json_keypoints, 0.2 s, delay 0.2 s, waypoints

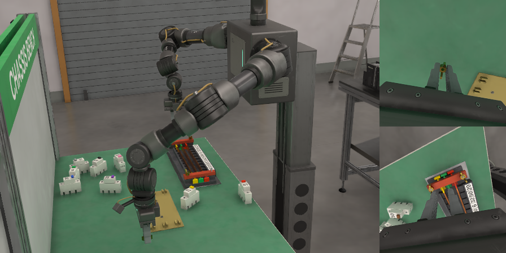R 352 -314 142, 0 0 -100, -99 10 0, 24. L 566 489 65, 1 0 -100, 8 -100 0, 14. Base. Camera 601 1718 895, -14 -92 -35, -99 17 -4
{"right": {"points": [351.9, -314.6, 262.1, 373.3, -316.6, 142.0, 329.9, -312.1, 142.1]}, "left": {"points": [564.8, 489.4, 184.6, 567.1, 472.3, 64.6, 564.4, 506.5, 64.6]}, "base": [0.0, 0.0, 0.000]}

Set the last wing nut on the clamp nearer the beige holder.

{"right": {"points": [350.5, -314.7, 262.0, 372.8, -317.3, 142.1, 329.5, -312.4, 141.9]}, "left": {"points": [499.3, 396.4, 227.4, 497.8, 382.5, 107.4, 501.7, 409.4, 107.4]}, "base": [0.0, 0.0, -0.001]}
